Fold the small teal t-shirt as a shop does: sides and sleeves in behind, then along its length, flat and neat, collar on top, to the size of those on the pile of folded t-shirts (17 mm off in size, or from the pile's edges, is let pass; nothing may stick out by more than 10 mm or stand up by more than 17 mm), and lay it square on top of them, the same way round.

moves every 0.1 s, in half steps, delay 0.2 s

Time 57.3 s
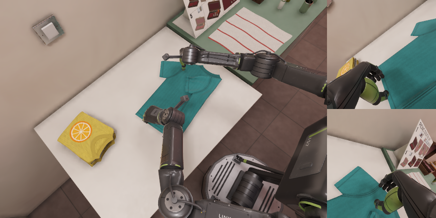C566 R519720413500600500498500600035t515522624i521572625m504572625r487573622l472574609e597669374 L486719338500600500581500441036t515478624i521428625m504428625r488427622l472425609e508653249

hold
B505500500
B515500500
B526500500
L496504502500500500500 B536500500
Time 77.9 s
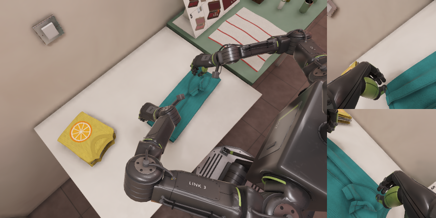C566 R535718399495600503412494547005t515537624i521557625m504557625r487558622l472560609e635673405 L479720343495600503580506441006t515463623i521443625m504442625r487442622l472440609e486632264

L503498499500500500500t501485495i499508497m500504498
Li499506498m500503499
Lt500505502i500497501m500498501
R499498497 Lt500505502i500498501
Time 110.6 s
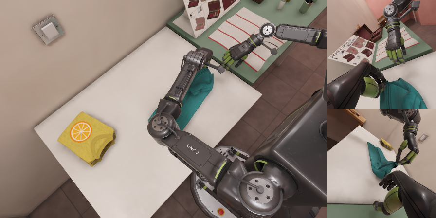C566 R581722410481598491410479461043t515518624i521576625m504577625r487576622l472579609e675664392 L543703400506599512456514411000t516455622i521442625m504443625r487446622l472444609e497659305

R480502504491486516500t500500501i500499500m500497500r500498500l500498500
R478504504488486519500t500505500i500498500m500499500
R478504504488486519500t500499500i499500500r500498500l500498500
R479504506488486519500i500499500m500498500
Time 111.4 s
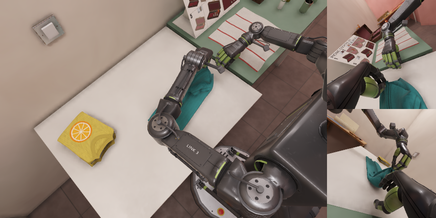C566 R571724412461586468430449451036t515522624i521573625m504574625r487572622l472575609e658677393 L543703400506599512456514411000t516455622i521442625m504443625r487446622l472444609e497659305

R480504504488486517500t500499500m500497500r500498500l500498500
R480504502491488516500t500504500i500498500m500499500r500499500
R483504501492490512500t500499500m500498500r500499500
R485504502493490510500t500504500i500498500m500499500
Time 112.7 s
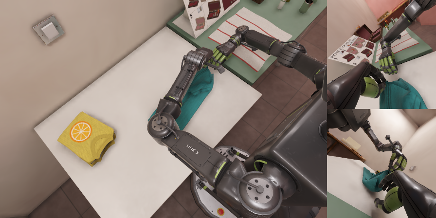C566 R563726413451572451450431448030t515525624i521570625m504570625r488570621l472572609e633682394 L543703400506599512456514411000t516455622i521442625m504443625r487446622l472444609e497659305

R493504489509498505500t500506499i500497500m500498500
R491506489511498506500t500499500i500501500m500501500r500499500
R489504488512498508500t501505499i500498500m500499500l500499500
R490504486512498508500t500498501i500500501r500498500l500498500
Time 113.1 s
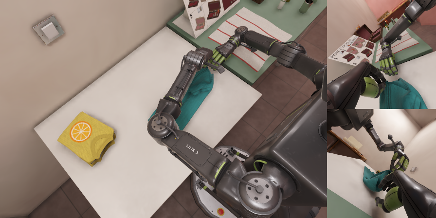C566 R562728412450573454453432444024t515529624i521567625m504568625r488569621l473571610e633682394 L543703400506599512456514411000t516455622i521442625m504443625r487446622l472444609e497659305

R490502484513496506500t500504500i500497500m500498500
R490502484511496506500t501510497i500493498m500496499
R490500484507498504500t500498501i500500499m500499501
R488498484i500502500
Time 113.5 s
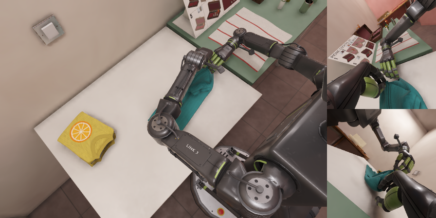C566 R559729410447574459458435437021t515531624i521566625m504567625r488567621l473569610e635684393 L543703400506599512456514411000t516455622i521442625m504443625r487446622l472444609e497659305

R488498484i500504501
R489498482e498498499
R489498482e500498500
R492496485m500500499
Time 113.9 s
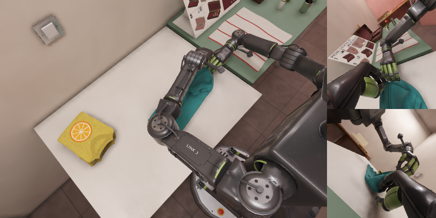C566 R557730408446574460459436435022t515529625i521566625m504567626r488567621l473569610e636685392 L543703400506599512456514411000t516455622i521442625m504443625r487446622l472444609e497659305

R493498483
R492496485
R494498486
R497498489
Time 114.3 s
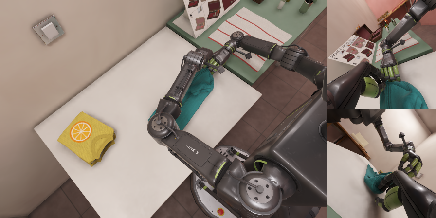C566 R555730404446574460459436435024t515528625i521566625m504567625r488567621l473569610e637685392 L543703400506599512456513411000t516455622i521442625m504443625r487446622l472444609e498659305

hold
R499496497
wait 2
R499498496t500502499i500498500m500498500r500498500l500498500
R498498493t500506499i500499500m500499500r500495500l500495500
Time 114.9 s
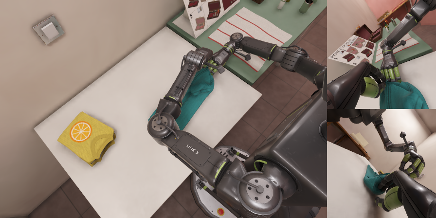C566 R554730403446574460459436436024t515528625i521566625m504567625r488567621l473569610e638686391 L543703400506599512456514411000t516455622i521442625m504443625r487446622l472444609e498659305

Rt500503499i500497500m500496500r500496500l500497500
R497496495t500504499i500499500m500499500r500496500l500497500
R497496495t501510497i500495499m500498499l500498500
R496498492t500502500i500496500m500496500r500496500l500496500
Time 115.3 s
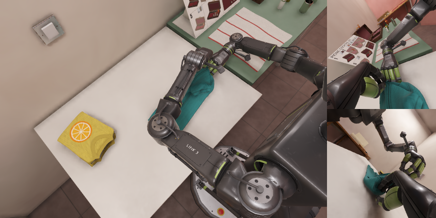C566 R553730402446574460459436436017t515532624i521564625m504564625r488563621l473565610e638686391 L543703400506599512456514411000t516455622i521442625m504443625r487446622l472444609e498659305

Rt500500501
R498498493t499498502i500498501r500496500l500496500
Rt500501501i500497500m500496500
R497496495t500503500i500496500m500496500r500495500l500494500
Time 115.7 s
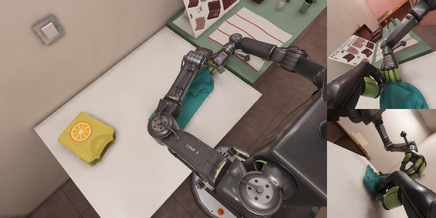C566 R553730402446574460459436436010t515535624i521560625m504561625r488559621l472561610e638686391 L543703400506599512456514411000t516455622i521442625m504443625r487446622l472444609e498659305

R497496495t500504500i500495500m500496500r500495500l500494500
R498498493t500504500i500496500m500496500r500495500l500494500
Rt500504500i500495500m500496500r500495500l500494500
R499498496t500504500i500495500m500495500r500495500l500495500
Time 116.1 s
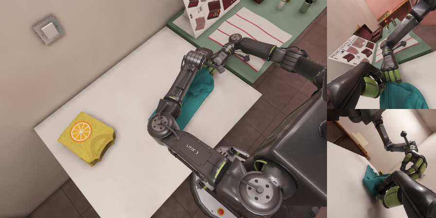C566 R552730401446574460459436435002t515538624i521555625m504556625r488553622l472554610e638686391 L543703400506599512456514411000t516455622i521442625m504443625r487446622l472444609e498659305

Rt500504500i500495500m500495500r500495500
Rt500505500i500494499m500495500
Rt500505500m500495500
Rt500506500
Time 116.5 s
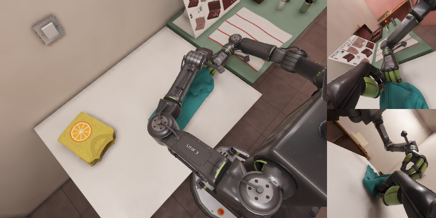C566 R552730401446574460459436436000t515541625i521552626m504550625r487547622l472549610e638686391 L543703400506599512456514411000t516455622i521442625m504443625r487446622l472444609e498659305

Rt501508497i499494498m500498499
Rt502517493i498489496m500496497
R501496498t503527489i498484493m501492496
R506494502501500498500t503527489i498484493
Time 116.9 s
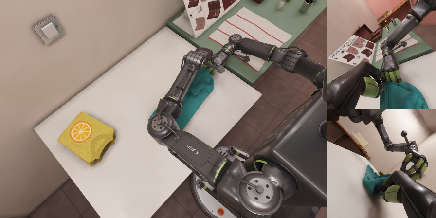C566 R552730401446574460459436436000t515542625i521551626m504548625r488547622l472549610e638686391 L543703400506599512456514411000t516455622i521442625m504443625r487446622l472444609e498659305

R513494506502502494500
R518492508501504492500
R522490509501504492500
R524490512501504492500
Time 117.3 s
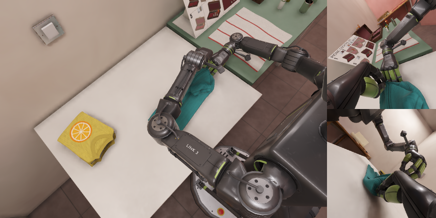C566 R554729402448576461457437436000t515546624i525550626m505548626r488547622l472549610e639686391 L543703400506599512456514411000t516455622i521442625m504443625r487446622l472444609e498659305

R523490514501504492500i494486494
R521490513501506492500
R520488510501504492500
R518490508500504494500i494490495
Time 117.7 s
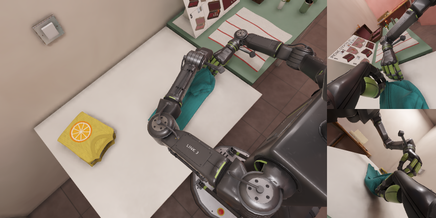C566 R560728406451579464450441437000t515548624i526546624m505548626r488547622l472549610e645683392 L543703400506599512456514411000t516455622i521442625m504443625r487446622l472444609e498659305

R515492507500504494500
R508494502t500497500i495502500m499500499r500502500l500501500
R503496499t499495500i496505501m499503499r500504500l500504500
hold
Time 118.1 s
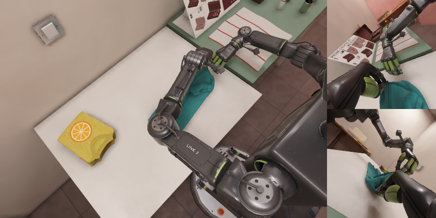C566 R563727408454581464446443439000t515548624i525546624m504549626r488547622l472549610e647682393 L543703400506599512456514411000t516455622i521442625m504443625r487446622l472444609e498659305

Rt501497500i500502501m500501500
Rt501500500i501500501m500499500
R501496498t501499500 L498498499
R504494499501500496500t501496500i501503500m499502500r500502500l500502500 L497500503
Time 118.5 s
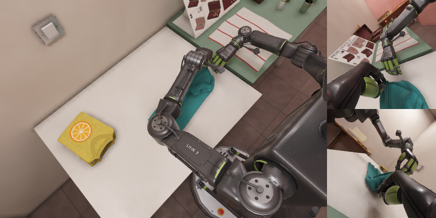C566 R563727408454581464446443439000t513547623i522549625m503551626r488551622l472553610e648682393 L543703400506599512456514411000t516455622i521442625m504443625r487446622l472444609e498659305

R510490503504502493500t500490501i501509502m499506501r500506500l500505500 L494502505500498500500
R511490504504504493500t500488501i501511502m499508501r500507500 L492502506499496502500
R511490504504504493500t500488501i501510501m500508500r500507500l500505499 L491504508497496501500
R513490504505504491500t500494500i500504499m501504499l500505500e514482509 L491504510498496499500
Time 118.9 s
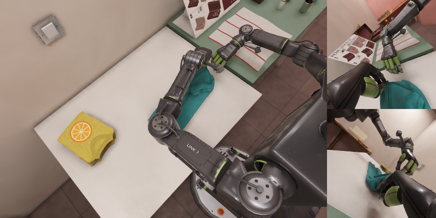C566 R564726409457584466443446438000t513542623i523554626m502555626r488554622l472556610e649681393 L542703402506599512457513411000t516455622i521442625m504443625r487446622l472444609e498659305

R513488506506504489500t501495500i499503499m501504499r500504500l500506500 L490506512498494499500
R513488504504504489500t501498501m501502500 L489508513499494502500
R511488504504506489500t501496501i498504500m500504500r500504500l501505500 L488510513499496502500
R511486504506506489500m500502500 L488510513497494501500
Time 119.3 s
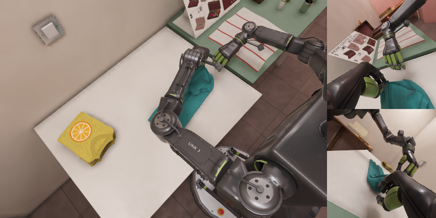C566 R567724411462588470438452438013t513532623i523561626m503561625r488560622l472562609e653677395 L540705404505599510460511409000t516455622i521442625m504443625r487446622l472444609e500659307

R511488504506504487500t501496500i499504500m500504500r500505500l500504500 L489510513497494501500e514492517
R510490501506506487500 L489512515497494501500e515492517
R507490498506506487500t501496500i499504499m501504499r500505500l500504500 L489514515497492501500e520502517
R503492497506506489500r500503500 L491518516497492501500
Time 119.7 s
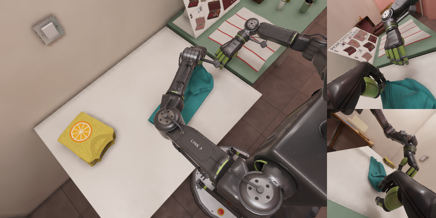C566 R570722412469592475431460439021t514529624i522565626m503565626r487565622l472567609e656674396 L537708408504600509464509407000t516455622i521442625m504443625r487446622l472444609e502659310

R501492496505504491500t501496500i500504500m500504500r500504500l500504500 L490520518497492501500
R501494496504504493500r500502500 L490522518497490501500
R502492494506506494500t500497500i500503500m500503500r500503500l500504500 L490522518499490502500
R502494494506506494500m500502500 L490524518499492502500
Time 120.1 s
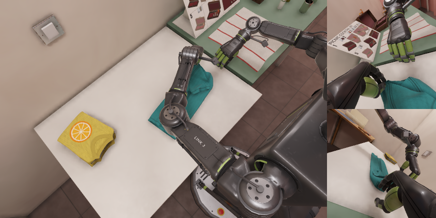C566 R571721413476595481425469441030t515524624i521570625m504570625r487570622l472572609e659671396 L534714413502600506471506405000t516455622i521442625m504443625r487446622l472444609e508660314

R502494494504504495500t500497500i500503500m500503500r500503500l500503500 L491524516497492501500
R501494496504504495500 L491522514497492501500
R501496496504506493500t500496500i500503500m500503500r500503500l500503500 L491520514497492501500
R499496496504506493500 L491516514497492501500
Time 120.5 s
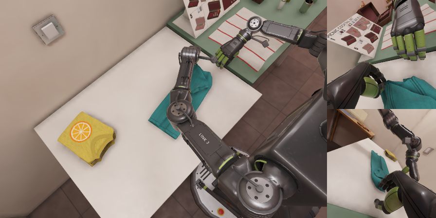C566 R572720412479597485422474443036t515521624i521572625m504573625r487573622l472575609e661669396 L532719417501600504477504403000t516455622i521442625m504443625r487446622l472444609e514662318

R499494496504504495500t500497500i500503500m500503500r500503500l500503500 L492514512499492502500
R499494496504504495500 L493512508499492502500
R501496496504504495500t500497500i500503500m500503500r500503500l500503500 L494512506497494501500
R499496496504504495500 L494512506498494499500
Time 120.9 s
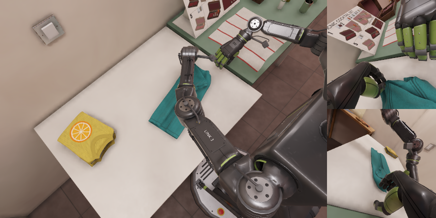C566 R572720412483598488419479445042t515519624i521575625m504575625r487576622l472578610e662668397 L531723420500600502482502402000t516455622i521442625m504443625r487446622l472444609e519662321

R499496496504504495500t500497500i500502500m500502500r500502500l500502500 L494510505500494500500
R499496496503502497500 L494508505499496502500
R499498496503502497500i500502500m500502500r500502500l500502500 L495506503499496502500
R499498496503502497500 L497504501500496500500
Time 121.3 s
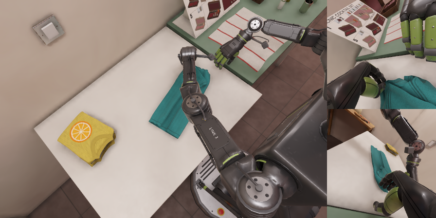C566 R572720412486599491417484447047t515515624i521578625m504578625r487578622l472580610e663667397 L529726423500600501486501401000t516455622i521442625m504443625r487446622l472444609e528662325

L496504499500496500500
R499496496501502498500
hold
R501498498
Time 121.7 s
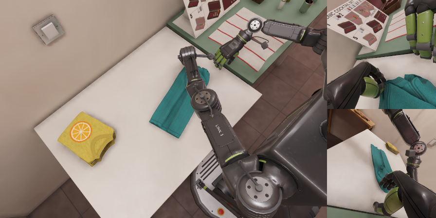C566 R572720412488599493416486448049t515515624i521579625m504579625r487580622l472582610e663666397 L528728424500600500489500401000t516455622i521442625m504443625r487446622l472444609e534661327

R501498498
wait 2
R494498498500504500500
R490498499501512498500
R486498498501516498500
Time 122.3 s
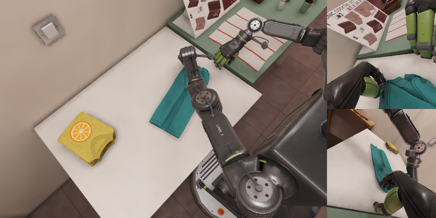C566 R572720412488599493415486449049t515515624i521579625m504580625r487580622l472582610e663666397 L528728424500600500489500401000t516455622i521442625m504443625r487446622l472444609e534661327

R485500500501518496500
R484500497501522496500
R482498498501524496500
R481500500499524496500
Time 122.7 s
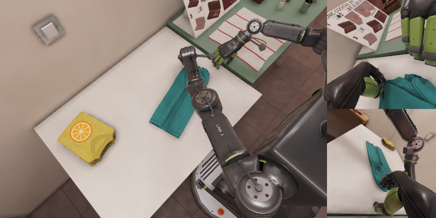C566 R569720412490599494410488458049t515515624i521579625m504580625r487580622l472582610e663666397 L528728424500600500489500401000t516455622i521442625m504443625r487446622l472444609e534661327

R481502500499526496500
R482502498502528494500
R482500498502530494500
R482502498500532494500e492494506
